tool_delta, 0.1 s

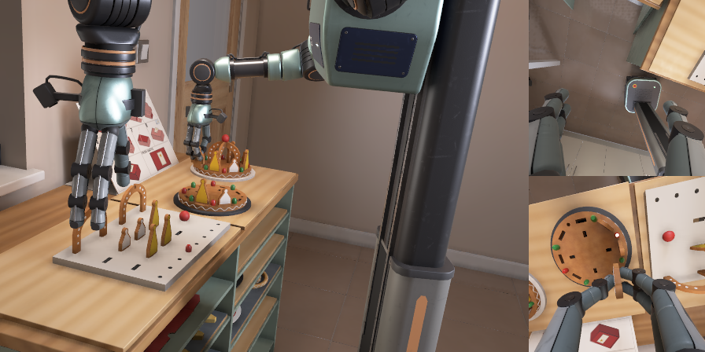R -149 400 1477, 1 100 -2, -43 -1 -91, 3, tips 0 -9 145, 12 10 147, -12 11 146. L -172 230 622, 0 100 0, 1 0 100, 126, tips 0 75 145, 12 -74 147, -12 -74 147. Base. Camera 573, 3 29 96, 100 -10 0

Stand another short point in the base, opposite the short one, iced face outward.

R487469500500500480497t500511495i500490496m500491496 B500500500
